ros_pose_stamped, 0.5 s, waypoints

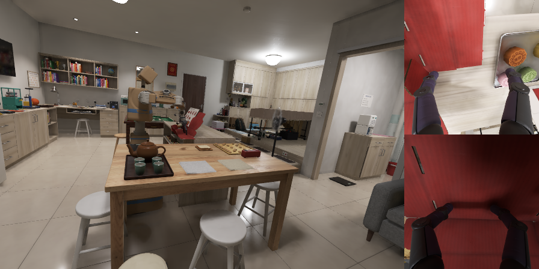R 480 -70 19, 23 1 -97, 1 100 1, 73, tips 0 -45 146, 0 45 146. L 506 204 75, 13 13 -98, 3 99 13, 126, tips 0 75 146, 0 -74 146. Base. Camera -91 -1855 386, 39 90 -19, 92 -38 9
right_pose: {position: {x: 0.4803, y: -0.0695, z: 0.0186}, orientation: {x: 0.006, y: 0.993, z: 0.003, w: 0.116}}
right_gripper: {position: 0.0727}
right_thumb: {thumb_x: 0.0000, thumb_y: -0.0447, thumb_z: 0.1459}
right_index: {index_x: 0.0000, index_y: 0.0447, index_z: 0.1464}
left_pose: {position: {x: 0.5064, y: 0.2039, z: 0.0750}, orientation: {x: 0.017, y: 0.995, z: 0.066, w: 0.066}}
left_gripper: {position: 0.1261}
left_thumb: {thumb_x: 0.0000, thumb_y: 0.0748, thumb_z: 0.1460}
left_index: {index_x: 0.0000, index_y: -0.0742, index_z: 0.1463}
base: {forward: 0.0000, left: 0.0000, turn_left: 0.000}

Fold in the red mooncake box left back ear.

right_pose: {position: {x: 0.4789, y: -0.0693, z: 0.0316}, orientation: {x: 0.004, y: 0.994, z: -0.001, w: 0.112}}
right_gripper: {position: 0.0866}
right_thumb: {thumb_x: 0.0000, thumb_y: -0.0478, thumb_z: 0.1466}
right_index: {index_x: 0.0000, index_y: 0.0559, index_z: 0.1467}
left_pose: {position: {x: 0.5042, y: 0.1953, z: 0.1111}, orientation: {x: 0.017, y: 0.995, z: 0.066, w: 0.071}}
left_thumb: {thumb_x: 0.0000, thumb_y: 0.0708, thumb_z: 0.1460}
left_index: {index_x: 0.0000, index_y: -0.0702, index_z: 0.1463}
base: {forward: -0.0001, left: 0.0000, turn_left: 0.000}
